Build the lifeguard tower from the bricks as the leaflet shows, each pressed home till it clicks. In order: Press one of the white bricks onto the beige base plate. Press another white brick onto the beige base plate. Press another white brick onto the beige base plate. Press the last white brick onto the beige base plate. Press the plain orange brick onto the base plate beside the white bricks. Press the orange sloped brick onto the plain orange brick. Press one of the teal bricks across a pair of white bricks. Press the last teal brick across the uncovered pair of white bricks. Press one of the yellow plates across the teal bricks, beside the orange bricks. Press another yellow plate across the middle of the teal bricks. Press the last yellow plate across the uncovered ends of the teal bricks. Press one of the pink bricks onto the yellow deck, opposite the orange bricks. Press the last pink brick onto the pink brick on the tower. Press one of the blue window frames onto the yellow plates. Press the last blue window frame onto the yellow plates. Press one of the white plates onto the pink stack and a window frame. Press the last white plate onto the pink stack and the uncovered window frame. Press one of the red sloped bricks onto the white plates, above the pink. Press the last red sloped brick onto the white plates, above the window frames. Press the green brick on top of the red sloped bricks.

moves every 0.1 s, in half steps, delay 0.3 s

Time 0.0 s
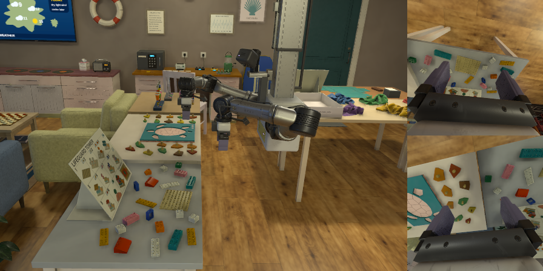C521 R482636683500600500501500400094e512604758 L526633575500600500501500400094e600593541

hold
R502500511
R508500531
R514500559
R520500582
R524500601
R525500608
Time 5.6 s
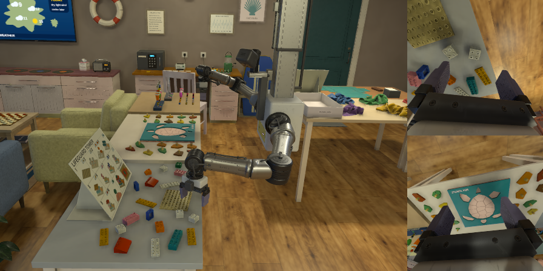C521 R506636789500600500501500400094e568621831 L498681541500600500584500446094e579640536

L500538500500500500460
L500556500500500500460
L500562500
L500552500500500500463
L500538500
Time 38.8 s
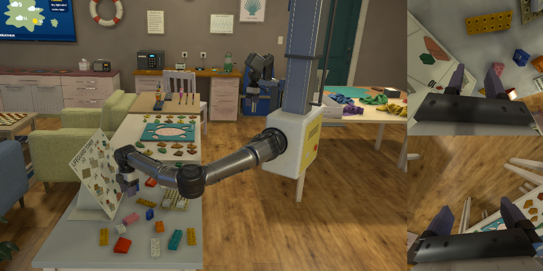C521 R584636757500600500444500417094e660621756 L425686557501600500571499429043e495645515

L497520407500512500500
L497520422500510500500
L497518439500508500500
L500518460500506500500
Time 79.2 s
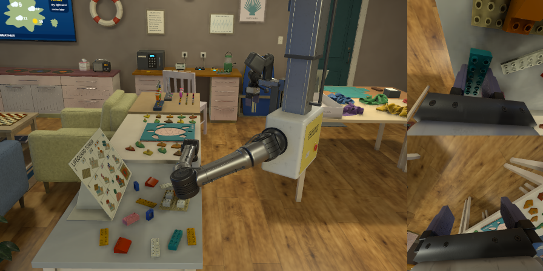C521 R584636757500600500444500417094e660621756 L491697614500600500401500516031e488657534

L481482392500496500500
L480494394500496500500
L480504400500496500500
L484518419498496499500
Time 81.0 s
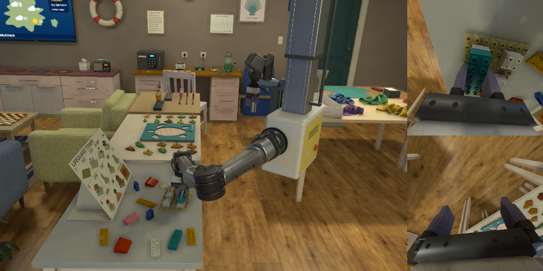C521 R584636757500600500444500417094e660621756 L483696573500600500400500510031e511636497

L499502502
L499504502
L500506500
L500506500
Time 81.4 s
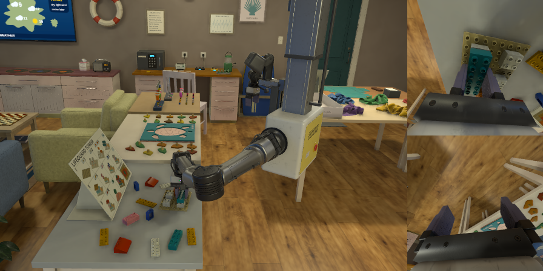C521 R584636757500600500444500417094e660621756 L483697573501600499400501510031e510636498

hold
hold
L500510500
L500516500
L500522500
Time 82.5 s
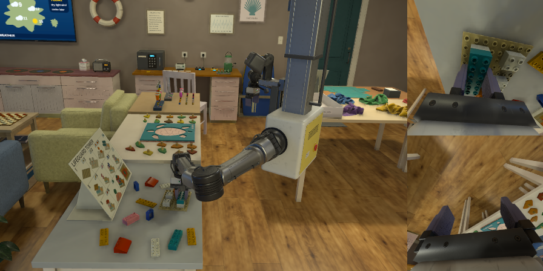C521 R584636757500600500444500417094e660621756 L483698573501600500400501510031e510637498

L500500500
hold
L500500500
hold
hold
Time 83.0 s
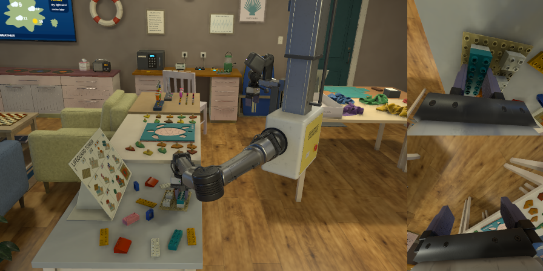C521 R584636757500600500444500417094e660621756 L483698573500600500400501510035e510637498

L500496500
L500480500
L500464494
L497460463500502500500
L496468426500502500506
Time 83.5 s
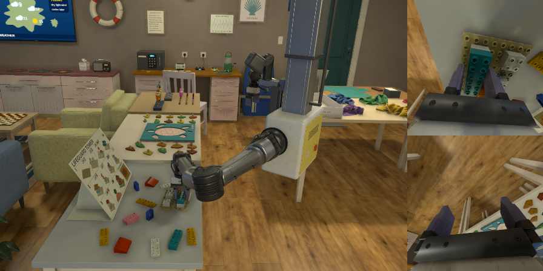C521 R584636757500600500444500417094e660621756 L483698573500600499400500510042e510637498

L497482396500504500500
L496496385500504500500e584438446
L495504383500504500500
L494506386500504500500
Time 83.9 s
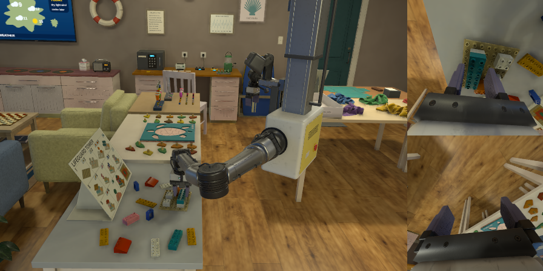C521 R584635757500600500444500417094e660621756 L482691566500600500401500511042e516631493

L493506384500506500500
L493508382
L495508385500504500500e558470483
L496510392500504500500
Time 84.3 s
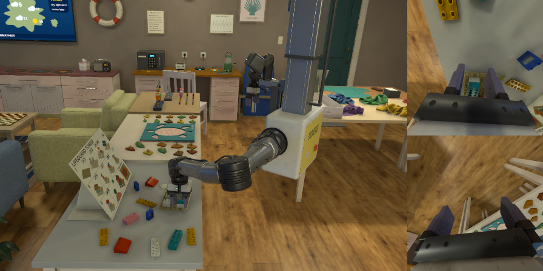C521 R584636757500600500444500417094e660621756 L482691542500600500401500514042e532618484

L495512406500504500500
L496514421
L496516447499502502500
L499516468
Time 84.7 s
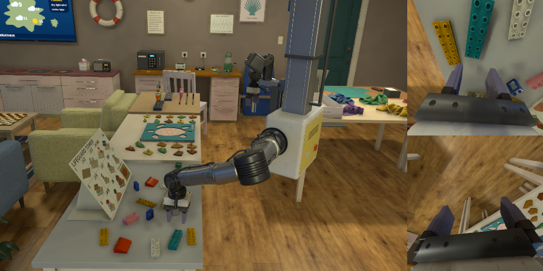C521 R584636757500600500444500417094e660621756 L481693519500600501401500517048e544611481

L501512487498502499500
hold
hold
hold
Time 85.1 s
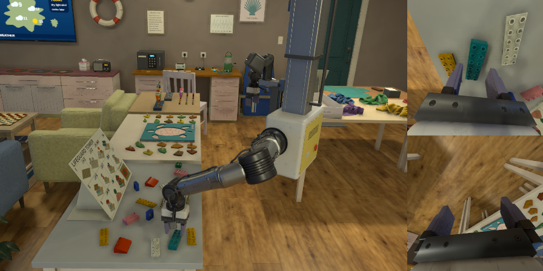C521 R584636757500600500444500417094e660621756 L481696506500600501402500519048e547610480

L500512500
L500526500
L500532500
L500530500501500503490
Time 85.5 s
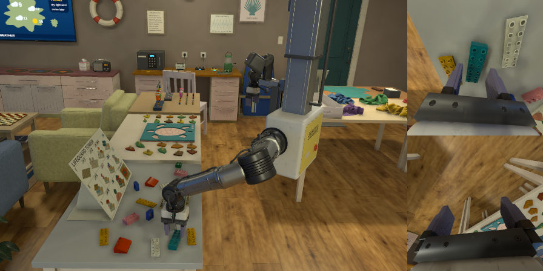C521 R584636757500600500444500417094e660621756 L481696506500600500402500519048e547610480

L500526500
L500520500500500500500
hold
L500502500
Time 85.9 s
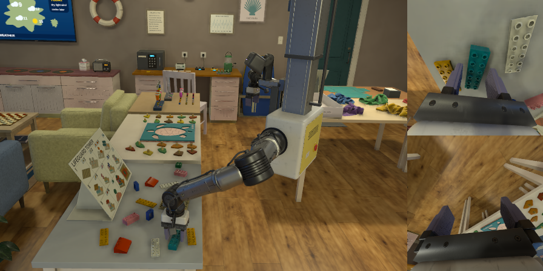C521 R584636757500600500444500417094e660621756 L481702506500600500402500519048e545611481

hold
L500500500500500500462
L500500500
hold
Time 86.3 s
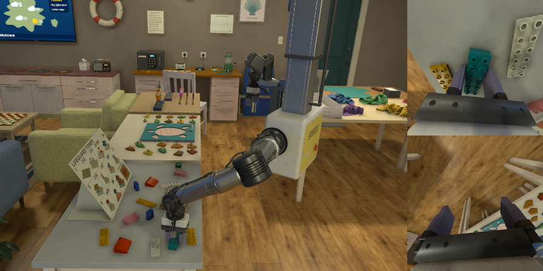C521 R584636757500600500444500417094e660621756 L481705506500600500402500519038e543612481

hold
hold
hold
L499486508
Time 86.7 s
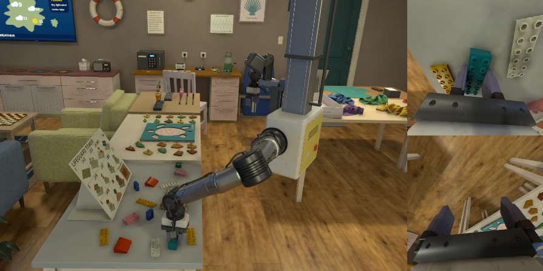C521 R584636757500600500444500417094e660621756 L481705506500600500402500519031e544612481

L497474520500498500500
L490466550
L484468577500498500500e477516504
L480468597500496500500e462526509
L480468604e455528513
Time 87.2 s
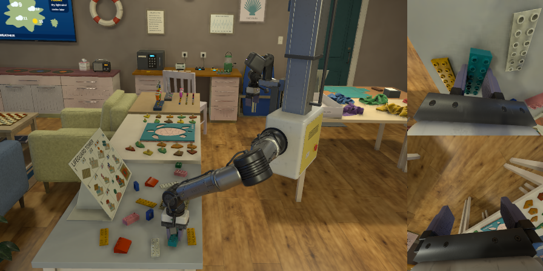C521 R584636757500600500444500417094e660621756 L480701509500600500402500518031e544612481

L480468604500496500500e446532518
L478468603500496500500e444540519
L479470606501496498500
L479474607502496501500
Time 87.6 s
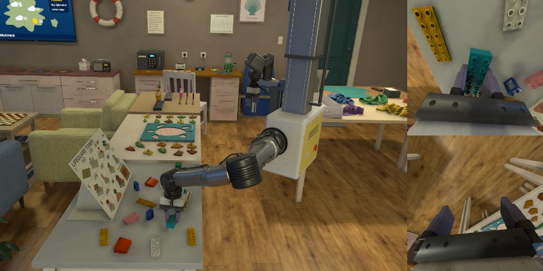C521 R584636757500600500444500417094e660621756 L476694528499600500401500516031e537616482

L479476607502496501500
L479482607500496500500
L479492606
L480508597500496500500
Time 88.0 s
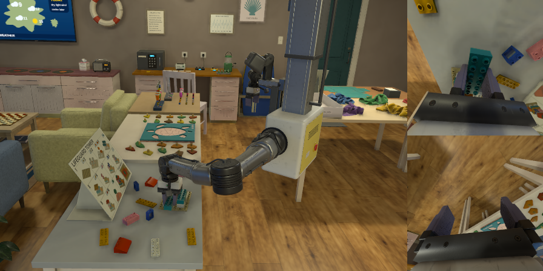C521 R584636757500600500444500417094e660620756 L471688550499600500401499513031e525624487

L486528572
L493542542
L498542516
L500530504
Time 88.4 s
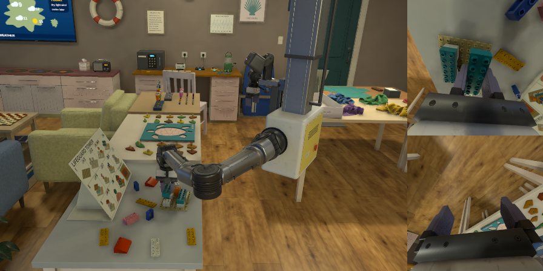C521 R584636757500600500444500417094e660621756 L467688571500600500401500510031e509635499

L500518500
L500510500
hold
hold
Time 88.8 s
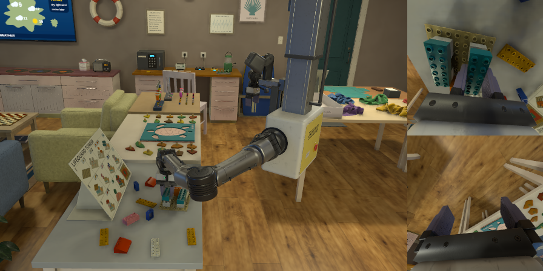C521 R584636757500600500444500417094e660621756 L466695574500600500401500510031e505640503

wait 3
L500502500500498500500
L501506503
hold
L503504503
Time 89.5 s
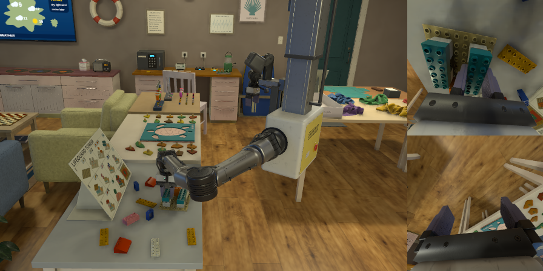C521 R584636757500600500444500417094e660621756 L466696575500600500401500510031e505640503

hold
L502504501
L500504500
L500506500
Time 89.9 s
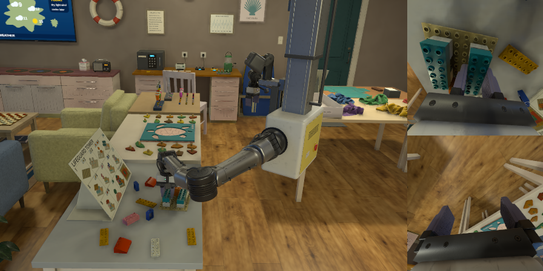C521 R584636757500600500444500417094e660621756 L467697575500600500400500509031e505640503

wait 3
L500504500
hold
L502504501
hold
hold
L502506501
hold
L502508501
hold
hold
L502506501
L502504501
hold
hold
L504504501
hold
L504506500
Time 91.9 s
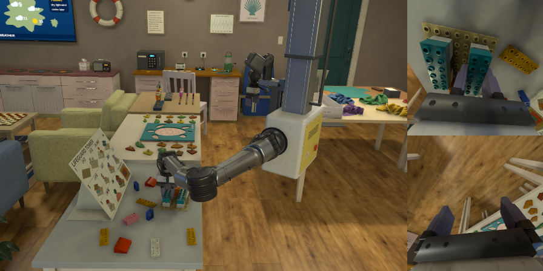C521 R584636757500600500444500417094e660621756 L467697575500600500400500509031e505641503

L502506501
hold
hold
L502512501
L502518501
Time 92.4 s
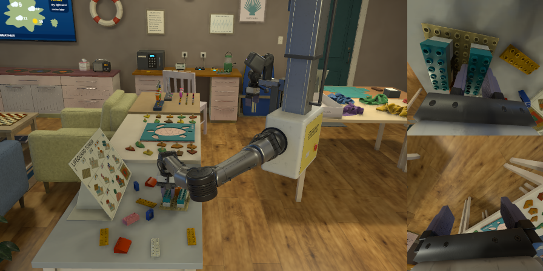C521 R584636757500600500444500417094e660620756 L467697575499600500400499509031e505641503

L503524499
L503528499
L503526499
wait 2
L502512501500502500510
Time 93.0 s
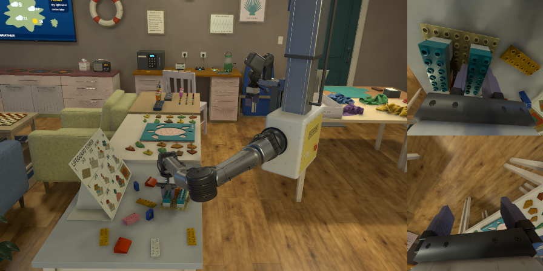C521 R584636757500600500444500417094e660620756 L467698575499600500400499509031e505641503

L503502499500502500511
L503500499
L502500501500500500500
hold
L497496501
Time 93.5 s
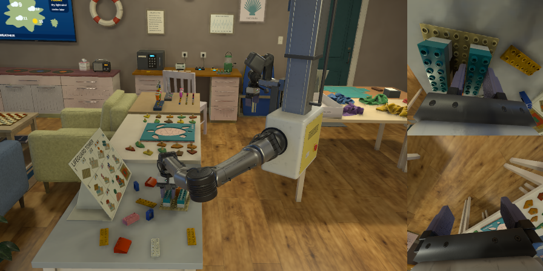C521 R584636757500600500444500417094e660621756 L467698575500600500400500510041e505641503

L498482499
L497464497500496500500
L481452478500476500500
L459454455500454500540
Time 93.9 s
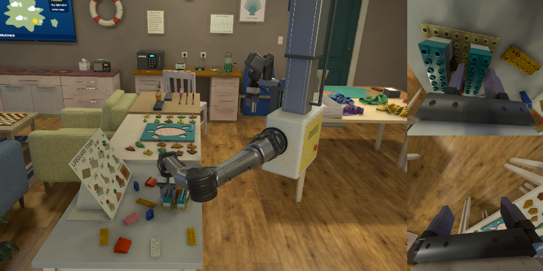C521 R584636757500600500444500417094e660621756 L467698575500600500400500510042e505641503

L440470432500438500540
L431490423500432500540
L427504417500430500540
L425510416500430500540
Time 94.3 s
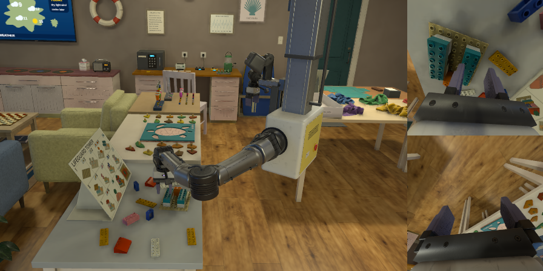C521 R584636757500600500444500417094e660620756 L462689569500600500401500488042e506638501

L425512416500430500540
L425514416500430500536
L426516419499432502500
L424516418499430502500
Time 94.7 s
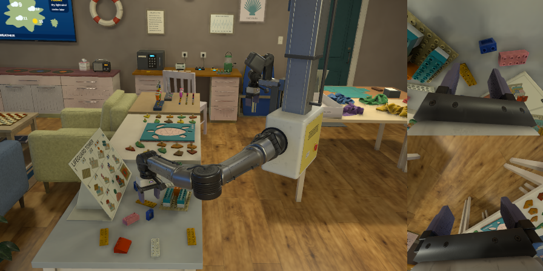C521 R584636757500600500444500417094e660621756 L447689552500600500419500442063e509636499

L424516418500430500500
L425518416500430500500
L426520419497432501500e465520542
L430520424497436501500e459518553
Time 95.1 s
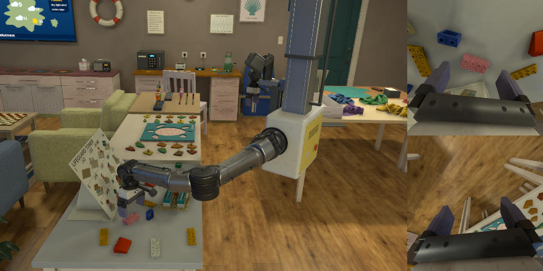C521 R584636757500600500444500417094e660620756 L432692534500600501457501410094e507638501

L439516436499444502500
L451518449499454502500
L466520466497466501500
L480518480498478499500
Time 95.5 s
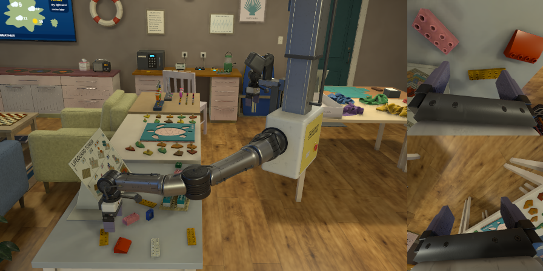C521 R584636757500600500444500417094e660620756 L417696518500600501503501400094e500642509

L490512492498490499500
hold
hold
hold
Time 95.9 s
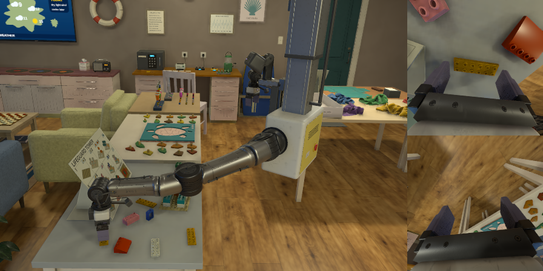C521 R584636757500600500444500417094e660620756 L411699511500600501525501403094e492645520

hold
L499510497
L499520497
L500524500
L500518500
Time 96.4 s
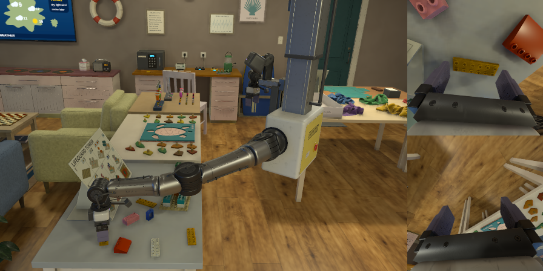C521 R584636757500600500444500417094e660620756 L411700511500600500525500403094e492645521

L500510500
hold
hold
L500500500499500502460
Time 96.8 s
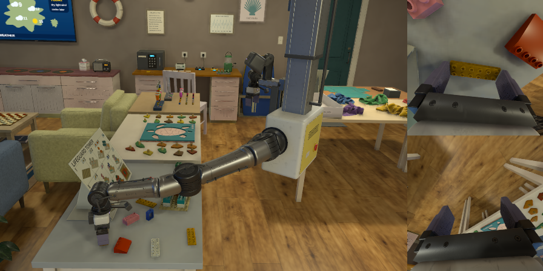C521 R584636757500600500444500417094e660620756 L411704510500600500525500403094e491647523

L500500500499500502460
L500500500500500500460
L500500500
L500500500500500500460
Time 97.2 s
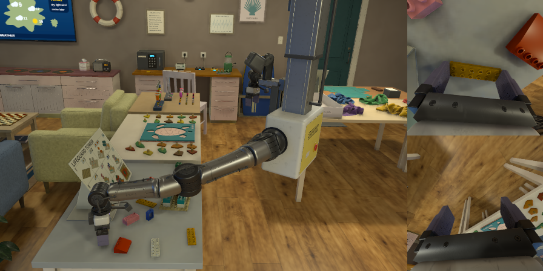C521 R584636757500600500444500417094e660620756 L411704510500600500525500403094e491647523

L500500500500500500490
L500500500500500500490
L500500500500500500490
L500500500
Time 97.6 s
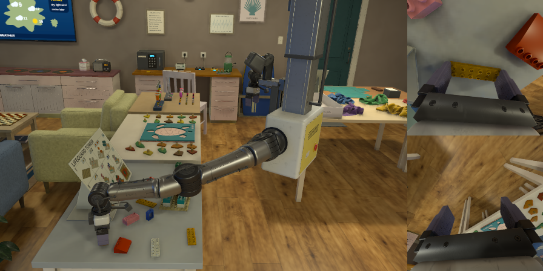C521 R584636757500600500444500417094e660620756 L411704510500600500525500403089e491647522

hold
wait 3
L503484503500506500500
L509468510500514500500
L524460526500528500500
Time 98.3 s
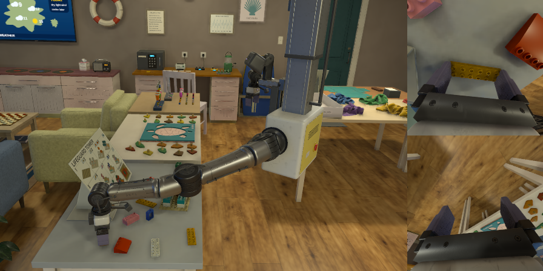C521 R584636757500600500444500417094e660620756 L411704510500600500525500403089e491647522

L542464546500540500500
L561470564501550498500
L572474574503556499500
L576478582503560499500
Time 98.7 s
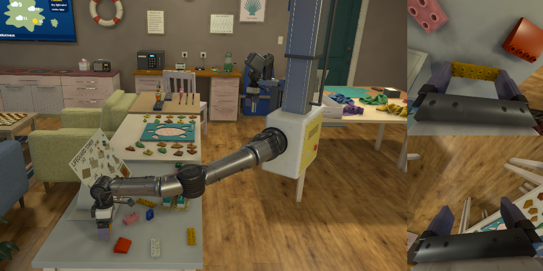C521 R584636757500600500444500417094e660620756 L414698514499600499511499401089e495645516

L576480582501562498500
L576482582501562498500
L576482582501560498500
L575482584501560498500
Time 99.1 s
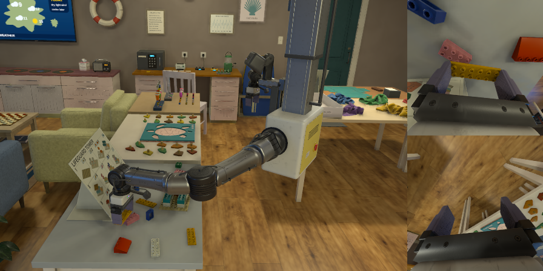C521 R584636757500600500444500417094e660620756 L428693530499600500472499404089e505639503

L575484584501562498500
L576484582501562498500
L576486582501562498500
L575488584503562499500
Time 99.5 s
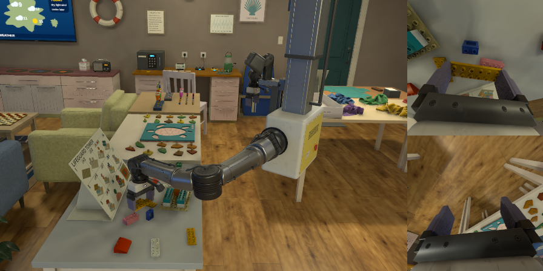C521 R584636757500600500444500417094e660620756 L444689547499600500434499425089e509636499

L574490586502560501500
L575492584500560500500
L573496579500558500500e476514525
L562506568501550498500e475512527
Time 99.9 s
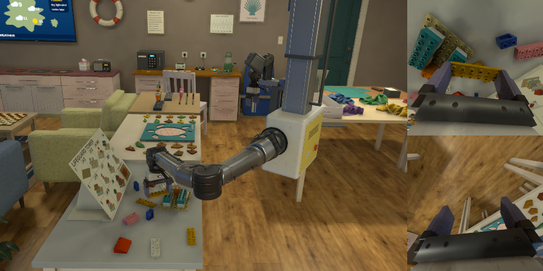C521 R584636757500600500444500417094e660620756 L459686564500600500408500460089e509636499

L548516554501542498500
L530524533501530498500
L515524516500518500500
L505518504500508500500
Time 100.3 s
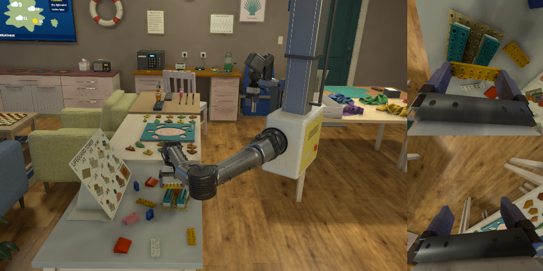C521 R584636757500600500444500417094e660621756 L473686579500600500400500497089e505638503

L500512500
L498506499
hold
hold
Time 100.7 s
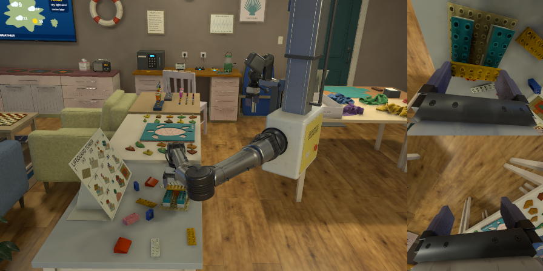C521 R584636757500600500444500417094e660621756 L476690582500600500400500509089e503641505

L500500500
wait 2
L502502501500502500500
L502506501
L502506501
L500504500
L500504500
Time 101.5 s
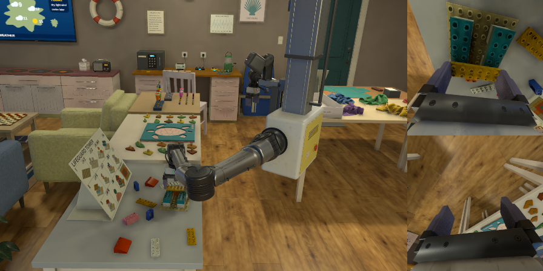C521 R584636757500600500444500417094e660621756 L476691582500600500400500510089e503641505

L500506500
hold
hold
L500512500
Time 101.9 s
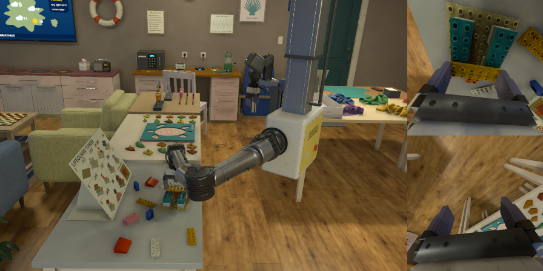C521 R584636757500600500444500417094e660621756 L476692582500600500400500510089e503641505

L500518500
L501522498
L501528498
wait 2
L500512500498500499510
L501504498
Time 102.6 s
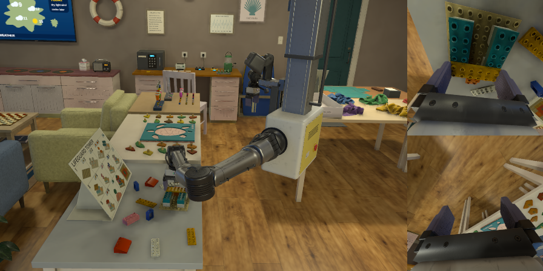C521 R584636757500600500444500417094e660621756 L476693582500600501400500510089e503641505

L501500498
hold
hold
hold
hold
